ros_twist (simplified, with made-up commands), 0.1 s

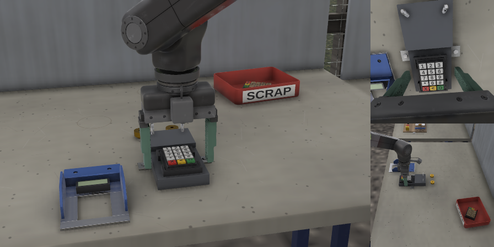R 515 95 32, 0 0 -100, -43 -90 0, 93. Base. Camera -78 519 390, 74 -55 -38, -60 -80 -1

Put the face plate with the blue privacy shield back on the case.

twist: {linear: {x: 0.000, y: 0.000, z: 0.000}, angular: {x: 0.00, y: 0.00, z: 0.00}}
gripper: {position: 0.110}
cmd_vel: {linear: {x: 0.000, y: 0.000}, angular: {z: 0.00}}
